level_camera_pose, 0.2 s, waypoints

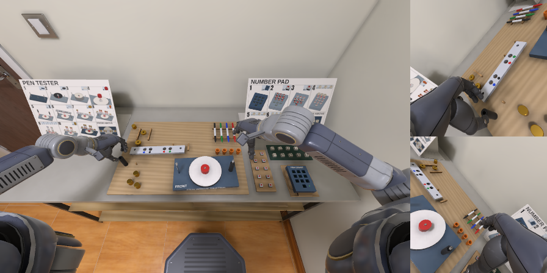R 139 461 331, 0 100 0, -34 0 94, 96, tips 15 -12 123, 21 106 124, 4 106 125, -13 107 122, -28 104 102. L -364 569 352, 0 100 0, -34 0 -94, 34, tips 15 -22 124, 24 -71 126, 6 -71 126, -10 -40 66, -21 -39 60. Base. Head 0 52. Camera 673, 0 79 62, 100 0 0
R535615333500600500466500594096t500500500i500500500m500500500r500500500l500500500 L409642338500600500466500406034t500500500i500500500m500500500r500500500l500500500 B500500500 E500500

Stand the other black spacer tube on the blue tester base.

L406644338499600500466500406034l501500500
